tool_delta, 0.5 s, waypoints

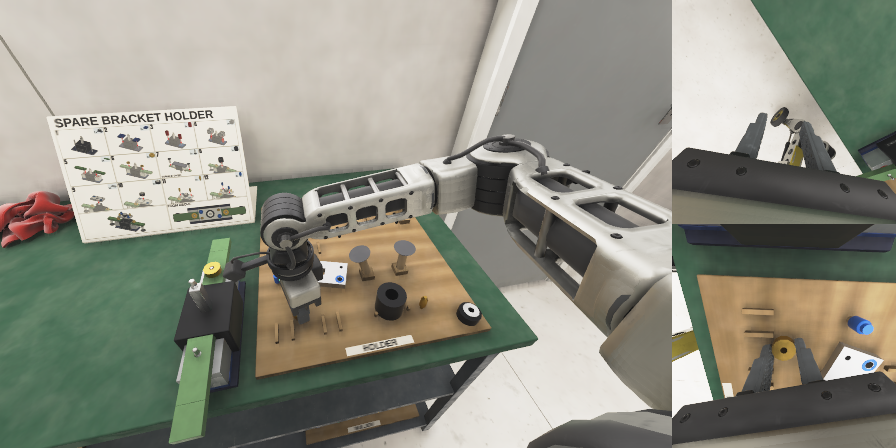R -67 429 265, 0 100 0, -45 0 89, 29. L -500 281 -4, 0 100 0, 61 0 79, 44. Base. Head -20 40. Camera 1260, 0 65 76, 100 0 0

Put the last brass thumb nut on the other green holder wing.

R506499473500500492471 B500500500
